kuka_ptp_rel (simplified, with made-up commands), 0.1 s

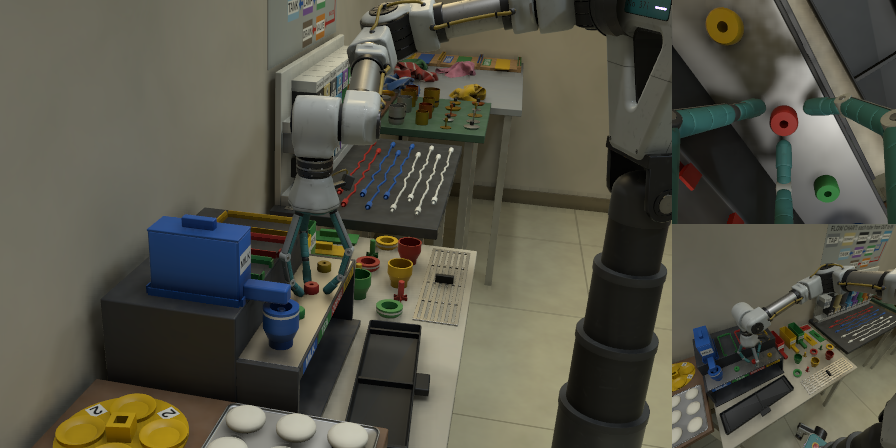R joints 75 31 -99 101 74 -77 -23, 553 -80 151, 0 0 -100, -10 100 0, 39, tips 0 -26 199, 23 13 199, -23 13 199. Torso joints 463. Base. Camera 765 1079 742, -20 -91 -37, -98 20 3

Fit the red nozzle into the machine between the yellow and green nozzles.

PTP_REL {A1 0.66, A2 0.78, A3 0.41, A4 1.29, A5 0.51, A6 -0.74, A7 0.25}
GRIP(42.9)
